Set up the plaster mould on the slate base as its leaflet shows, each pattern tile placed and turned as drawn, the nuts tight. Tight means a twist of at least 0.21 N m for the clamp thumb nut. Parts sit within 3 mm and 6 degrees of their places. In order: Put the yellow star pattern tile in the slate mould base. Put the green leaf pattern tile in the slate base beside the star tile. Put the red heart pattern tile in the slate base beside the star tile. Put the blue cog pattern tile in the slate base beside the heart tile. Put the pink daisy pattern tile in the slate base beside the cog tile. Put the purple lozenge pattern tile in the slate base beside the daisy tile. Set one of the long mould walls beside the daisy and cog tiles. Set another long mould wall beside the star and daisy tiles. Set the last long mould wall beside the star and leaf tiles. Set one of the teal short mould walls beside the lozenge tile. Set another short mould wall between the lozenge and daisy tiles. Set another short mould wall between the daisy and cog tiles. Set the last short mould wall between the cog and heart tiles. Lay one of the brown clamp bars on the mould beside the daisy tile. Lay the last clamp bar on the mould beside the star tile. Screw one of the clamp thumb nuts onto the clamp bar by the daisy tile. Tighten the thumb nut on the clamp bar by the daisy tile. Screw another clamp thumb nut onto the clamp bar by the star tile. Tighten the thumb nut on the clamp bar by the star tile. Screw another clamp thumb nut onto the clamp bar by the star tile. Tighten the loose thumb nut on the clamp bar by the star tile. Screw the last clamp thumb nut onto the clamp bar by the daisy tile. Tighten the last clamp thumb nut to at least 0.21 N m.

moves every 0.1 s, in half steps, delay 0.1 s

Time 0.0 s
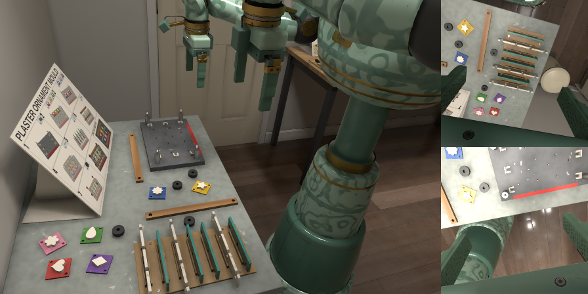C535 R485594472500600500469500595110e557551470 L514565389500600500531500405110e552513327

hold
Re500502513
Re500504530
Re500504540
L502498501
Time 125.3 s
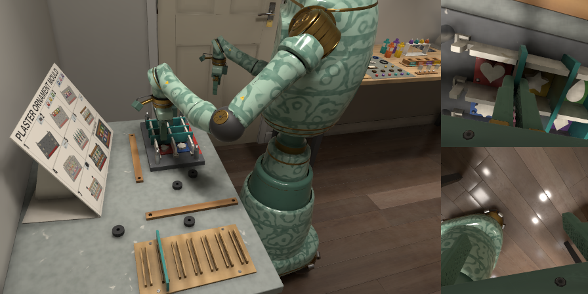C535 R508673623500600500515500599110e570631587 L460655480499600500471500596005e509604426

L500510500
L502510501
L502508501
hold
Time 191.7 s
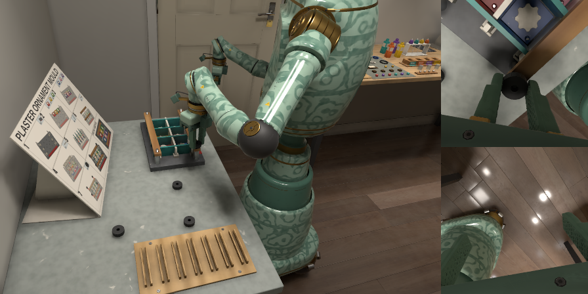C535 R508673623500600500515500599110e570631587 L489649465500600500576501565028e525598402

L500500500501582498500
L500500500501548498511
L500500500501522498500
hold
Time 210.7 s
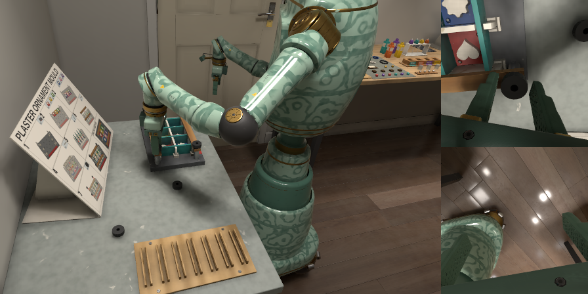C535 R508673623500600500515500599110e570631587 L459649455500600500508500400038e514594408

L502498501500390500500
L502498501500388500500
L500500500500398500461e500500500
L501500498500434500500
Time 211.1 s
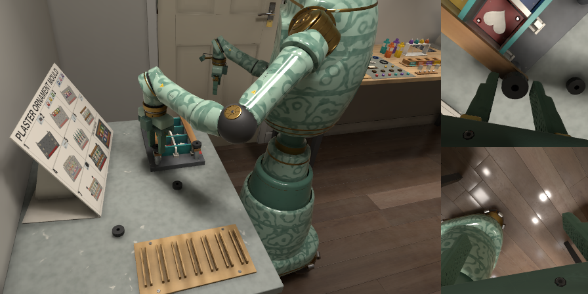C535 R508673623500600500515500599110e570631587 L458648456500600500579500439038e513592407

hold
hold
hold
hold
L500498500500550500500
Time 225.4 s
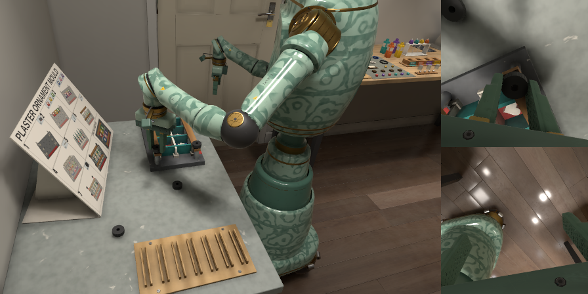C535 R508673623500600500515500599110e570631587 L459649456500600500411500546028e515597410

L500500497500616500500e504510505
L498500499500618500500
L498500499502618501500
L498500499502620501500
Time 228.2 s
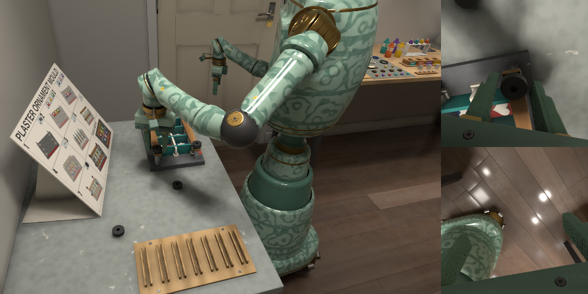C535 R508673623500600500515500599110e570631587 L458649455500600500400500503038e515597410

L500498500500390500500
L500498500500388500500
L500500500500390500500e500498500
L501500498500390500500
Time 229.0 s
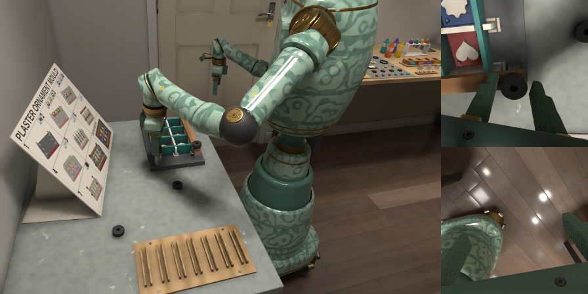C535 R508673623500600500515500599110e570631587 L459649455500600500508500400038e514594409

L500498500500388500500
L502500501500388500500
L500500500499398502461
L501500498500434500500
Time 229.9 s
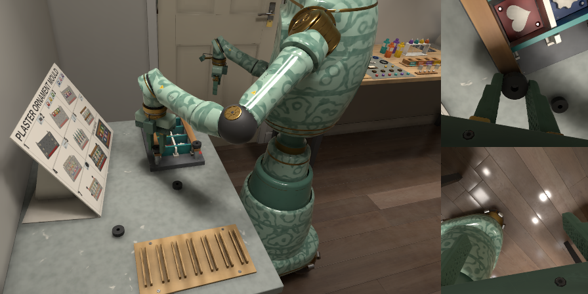C535 R508673623500600500515500599110e570631587 L458650455500600500594500465028e513593408

L500498500500546500500
L500498500500592500500
L502498501502610501500e505510504
L502498501502610501500
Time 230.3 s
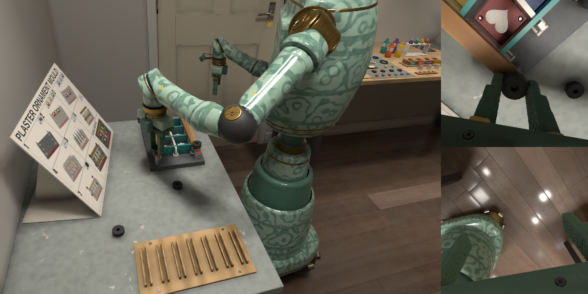C535 R508673623500600500515500599110e570631587 L458650455500600500570500428028e513593408

L502498501503612500500
L502498501501612498500
L503498500500608500500
L501498498502610501500
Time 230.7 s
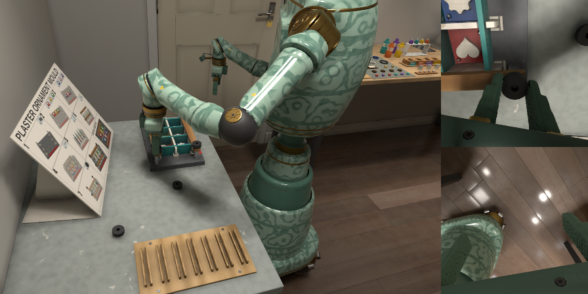C535 R508673623500600500515500599110e570631587 L458650456500600500493500400028e514594409

L501498498501610498500e505508504
L501498498501610498500
L501498498501612498500
L501498498500610500500
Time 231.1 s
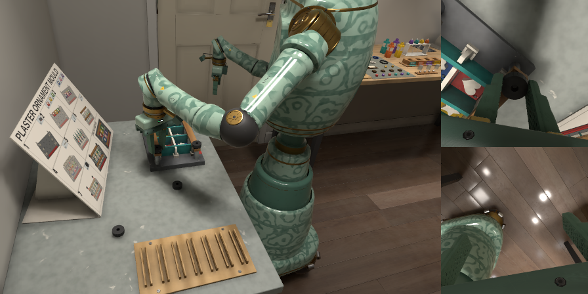C535 R508673623500600500515500599110e570631587 L458650456500600500421500438028e514596409

L501498498500608500500
L501498498500610500500e502508504
L501498498500610500500
L500498497500612500500
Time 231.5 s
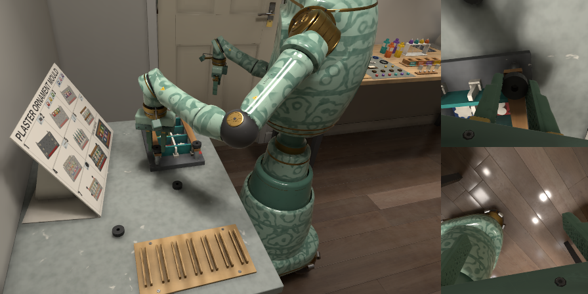C535 R508673623500600500515500599110e570631587 L459650456500600500401500516028e515597410

L500498497500612500500
L500498497500610500500e504508505
L500498497500610500500
L498498499500610500500
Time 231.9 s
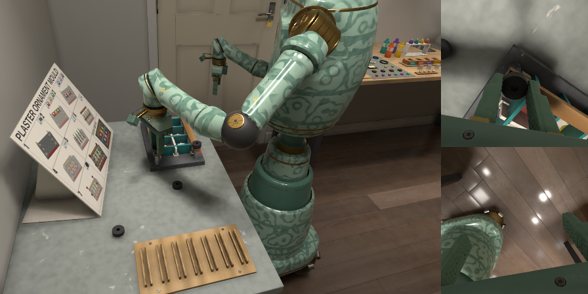C535 R508673623500600500515500599110e570631587 L459650456500600500446500584028e515598411

L498498499500610500500
L498498499500606500500
L498498499500592500500
L498498499502570501500e504508505
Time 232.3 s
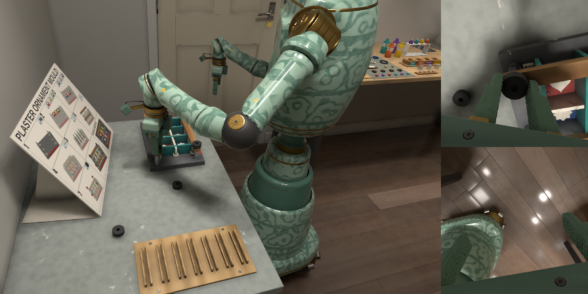C535 R508673623500600500515500599110e570631587 L459650456500600499522501597028e516599411

L498498499503540500500
hold
L498498499500504500500
hold
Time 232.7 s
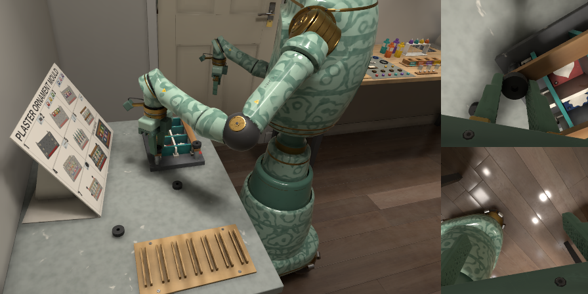C535 R508673623500600500515500599110e570631587 L459650456500600500545500589028e516600412

L498498499500502500512
hold
hold
hold
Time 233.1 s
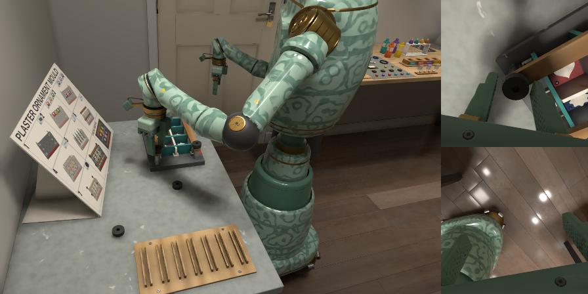C535 R508673623500600500515500599110e570631587 L458650455500600500546500589040e516600412

L502496501
L502482501
L499468494500498500500
L492454464500484500500
L485452433500468500500
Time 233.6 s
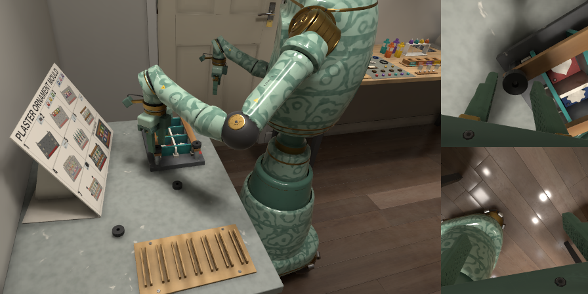C535 R508673623500600500515500599110e570631587 L458646455500600500545500589040e515598410

L478466407500448500500
L474486392500430500500
L473496384500422500500
L474498382500422500500
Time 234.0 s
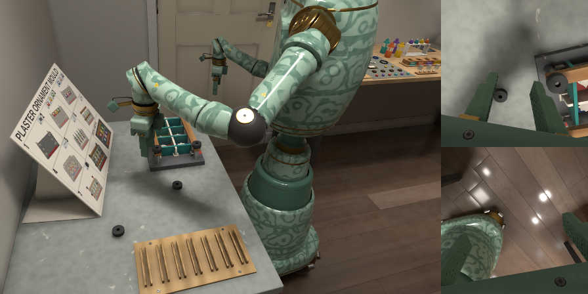C535 R508673623500600500515500599110e570631587 L454639436500600500510500600040e518590402

L473498384500422500500
L473500384498422499500
L474506387497424500500
L474516389497424500500
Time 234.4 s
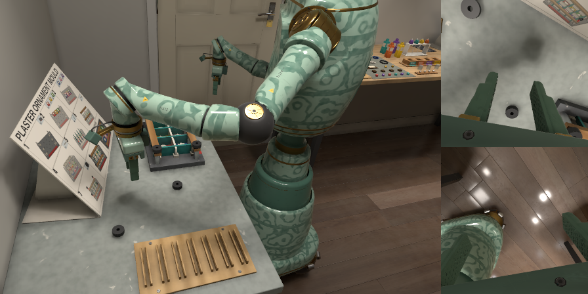C535 R508673623500600500515500599110e570631587 L449639411501600501452500588040e520585398

L479542406499426502500
L482568431499434502500
L488576456496454502500
L495566481496476502500
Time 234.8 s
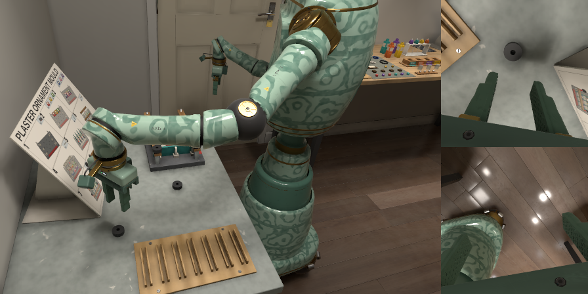C535 R508673623500600500515500599110e570631587 L444648390501600501413500550040e515586402

L499548494
L499530502
L500516503
L499504502
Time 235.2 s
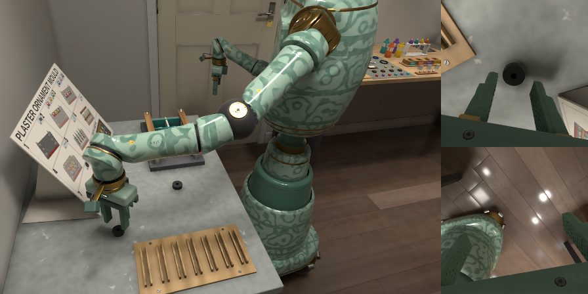C535 R508673623500600500515500599110e570631587 L444659388500600500408500540040e512589406

hold
L500498500500500500500
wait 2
L502508501
L502516501
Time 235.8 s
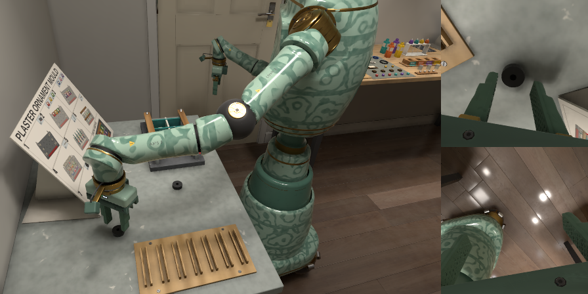C535 R508673623500600500515500599110e570631587 L443659388500600500408500540040e512589407

L503522500
L502524501
L503520500
L501512498
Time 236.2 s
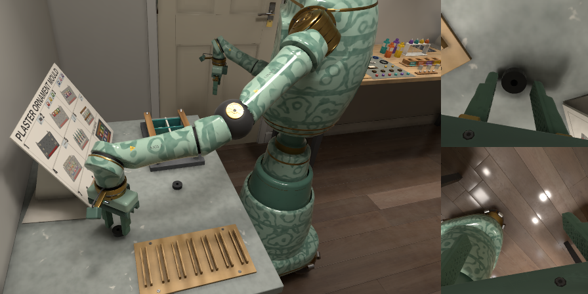C535 R508673623500600500515500599110e570631587 L444664388500600500408500540040e511590409

L500506500
L500502500500498500460
hold
hold
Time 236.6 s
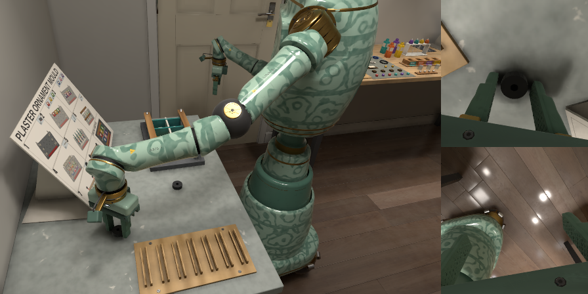C535 R508673623500600500515500599110e570631587 L444666388500600500408500540029e510591410

hold
L500496500
L500482500
L500462503500498500500
L501432508500486500500
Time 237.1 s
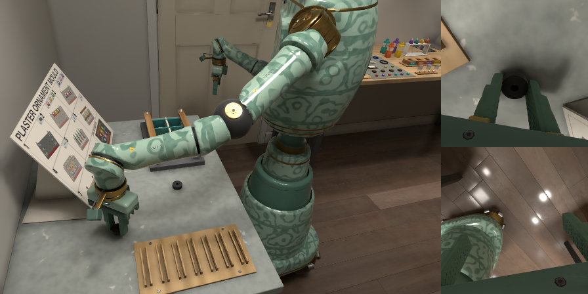C535 R508673623500600500515500599110e570631587 L444663388500600500408500539029e510590409

L502406517500470500500
L501400541501448498500
L499408567501426498500
L498438594501412498500
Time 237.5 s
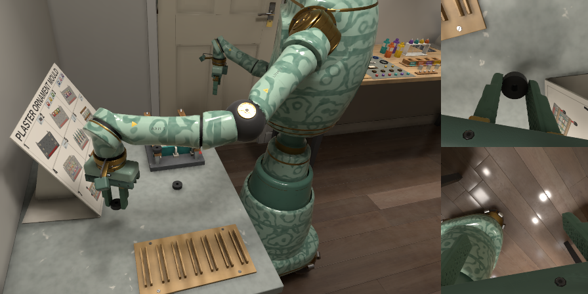C535 R508673623500600500515500599110e570631587 L443644394499600499401499510029e516586401

L499472610501408498500
L498490622501406498500
L496498623503408500500
L498500624503408500500
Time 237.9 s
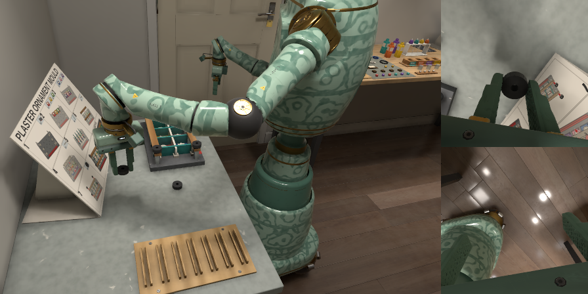C535 R508673623500600500515500599110e570631587 L443638418500600499417499444029e514586402

L499500623501408498500
L496498623501406498500
L498498622500406500500
L499498620500408500500
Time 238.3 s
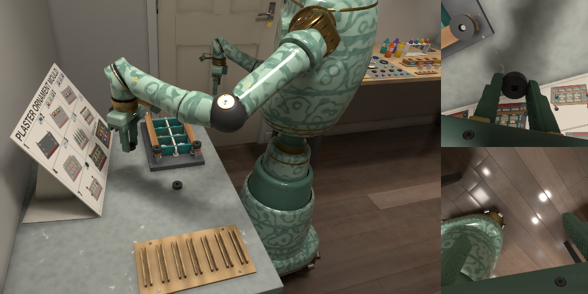C535 R508673623500600500515500599110e570631587 L442638445500600500473500404029e507587411

L498498622502408501500
L496498623502406501500e464508570
L496498620500406500500
L499500620500406500500
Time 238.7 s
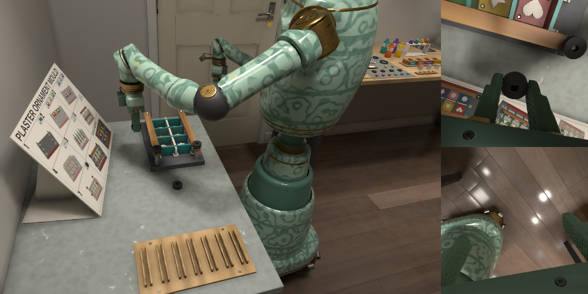C535 R508673623500600500515500599110e570631587 L441638471500600500541500409029e498588424

L498500622500408503500
L498502617500420503500
L498504612502434501500
L499514590502458501500
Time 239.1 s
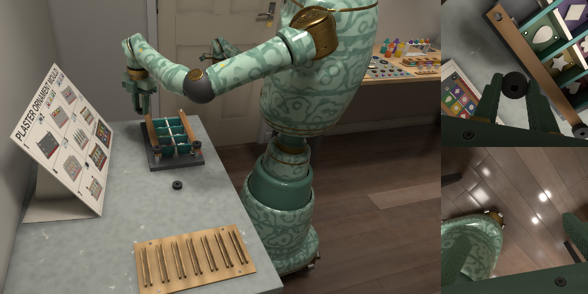C535 R508673623500600500515500599110e570631587 L440639497500600500587500451029e491587443

L499524567502478501500
L499528537502490501500
L500524510
L501514498
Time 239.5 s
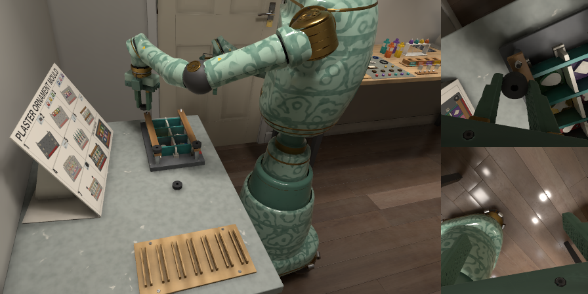C535 R508673623500600500515500599110e570631587 L439644510500600500594500465029e490587457

L501504498500500500500
hold
hold
L505500506
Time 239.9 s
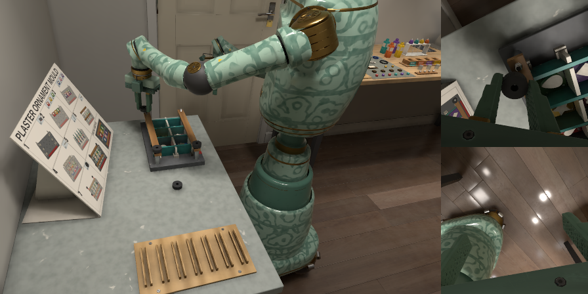C535 R508673623500600500515500599110e570631587 L439645510500600500594500465029e490588458

L509500514
L511502516
L506504512
L504506505
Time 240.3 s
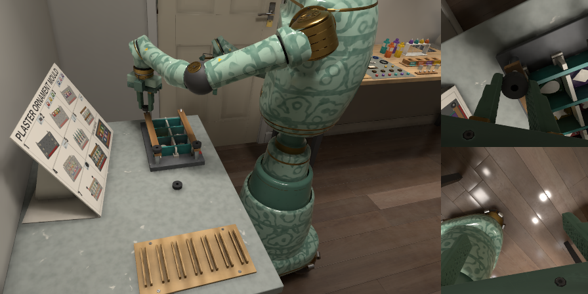C535 R508673623500600500515500599110e570631587 L441645512500600500594500465029e490588459

L502508501
L501508498
L500508500
L500508500
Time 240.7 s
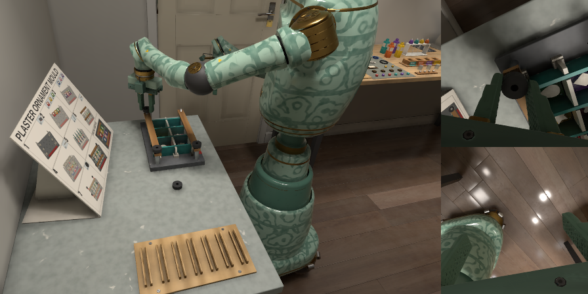C535 R508673623500600500515500599110e570631587 L441647513500600500594500465029e491589460

L500508500
L501504498
hold
hold
L501504498500546500500
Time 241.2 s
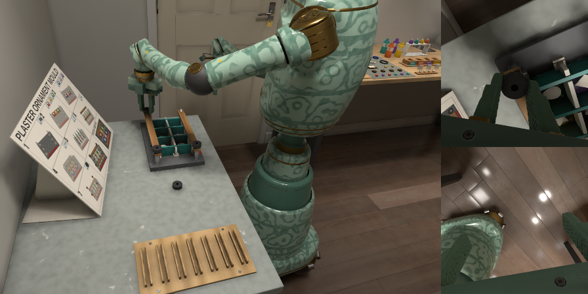C535 R508673623500600500515500599110e570631587 L441648513500600500594500465029e491590460

L501504498500592500500
L501504498500610500500
L501504498500612500500
L501504498500610500500
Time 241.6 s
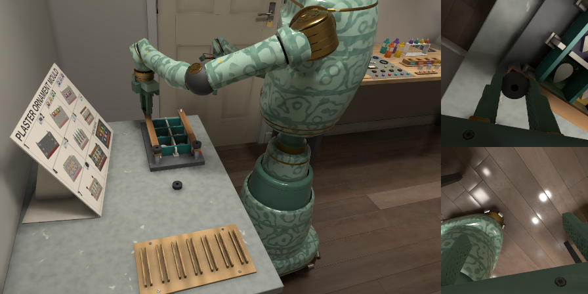C535 R508673623500600500515500599110e570631587 L441648513500600500554500416029e491590460

L501504498500612500500
L501504498500612500500
L501504498500614500500
L501504498500612500500
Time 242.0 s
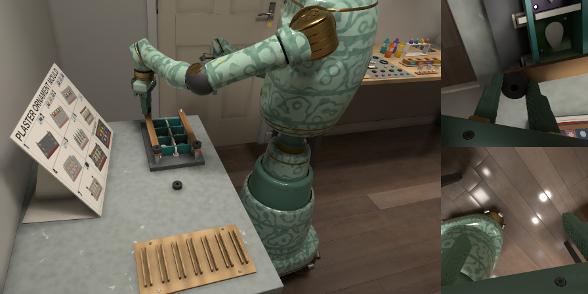C535 R508673623500600500515500599110e570631587 L441648513500600500474500403029e491590461

L502504497501610498500
L502504497501612498500
L502504497501614498500
L502504497500610500500
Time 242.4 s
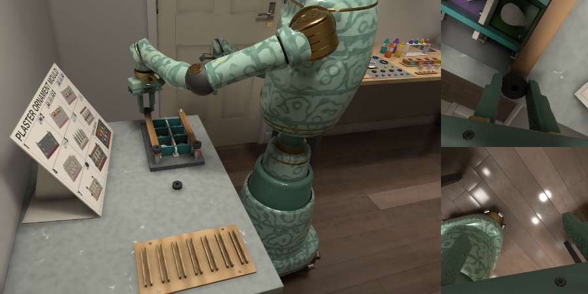C535 R508673623500600500515500599110e570631587 L441648513500600500411500454029e491590461

L502504497500612500500
L501504496501612498500
L501504496500612500500
L501504496500612500500
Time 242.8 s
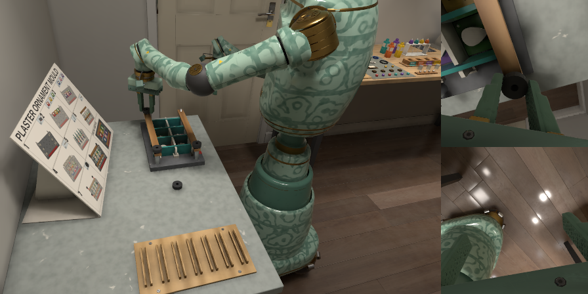C535 R508673623500600500515500599110e570631587 L441648513500600500406500534029e491590461

L500504497500612500500
L500504497500612500500
L500504497500612500500
L500504497500612500500
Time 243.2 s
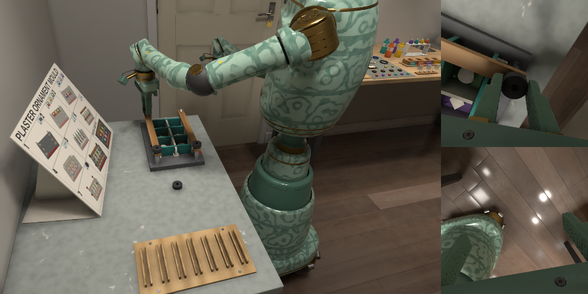C535 R508673623500600500515500599110e570631587 L441648513500600500462500592029e491591461

L500504497500612500500
L500504497500610500500
L500504497502612501500
L500504497502612501500
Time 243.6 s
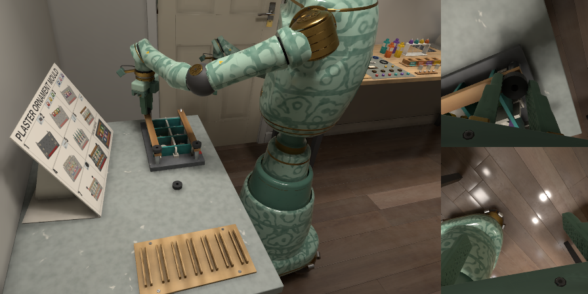C535 R508673623500600500515500599110e570631587 L441648513500600500543500590029e492591461

L500504497500606500500
L500504497500578500500
L501504498500550500510
L501504498500524500500
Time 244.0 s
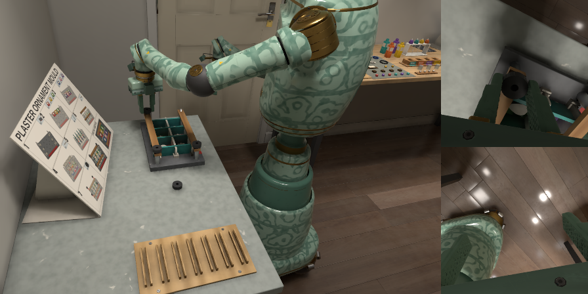C535 R508673623500600500515500599110e570631587 L441648513499600500589500545029e492591461

hold
L500498500
L500498500500492500500
L500498500500452500500
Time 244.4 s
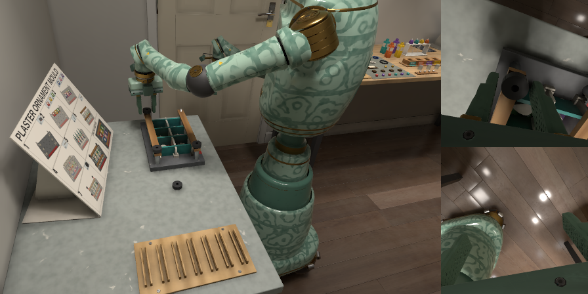C535 R508673623500600500515500599110e570631587 L441649513500600500592500540038e492591461

L500498500500408500500
L500498500500388500500e496494499
L502498501500382500500
L501498498500382500500
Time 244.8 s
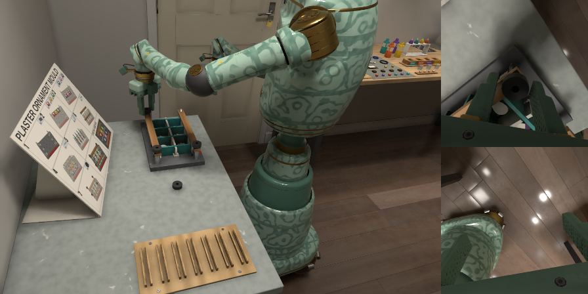C535 R508673623500600500515500599110e570631587 L441649513500600500547500589039e491591461

L501500498500384500500
L500500500498384499500
L502500501498384499500
L502498501500384500500
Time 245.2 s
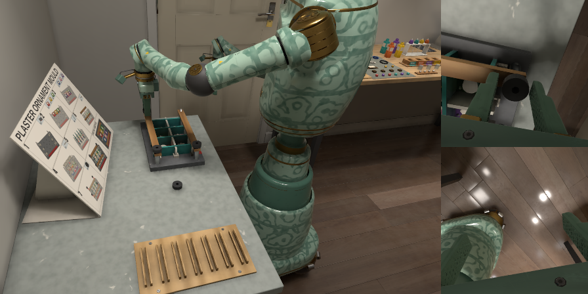C535 R508673623500600500515500599110e570631587 L441649513500600500461500592038e491591461

L501498498500384500500
L501500498500382500500
L500500500500382500500
L500500500498382499500
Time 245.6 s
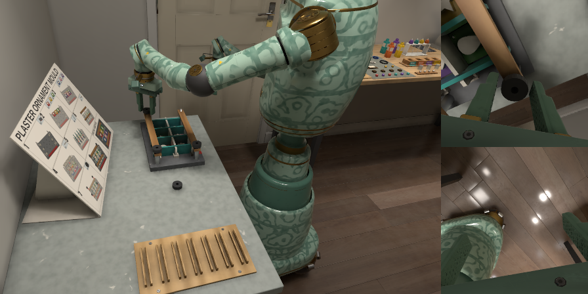C535 R508673623500600500515500599110e570631587 L441649513500600500404500529039e492591461

L503498500498382499500
L503498500500382500500
L500500500500384500500e497494498
L500500500500382500500
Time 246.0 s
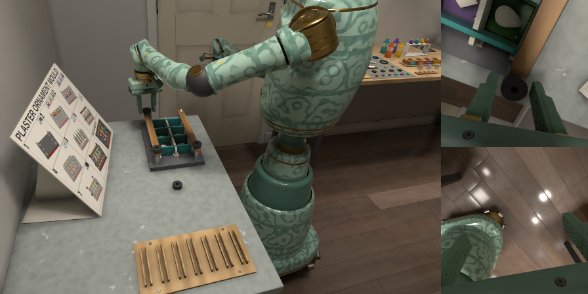C535 R508673623500600500515500599110e570631587 L441649513500600500417500444038e492591461

L500498500500382500500
L501500498500382500500
L501498498498384499500
L502498501500384500500
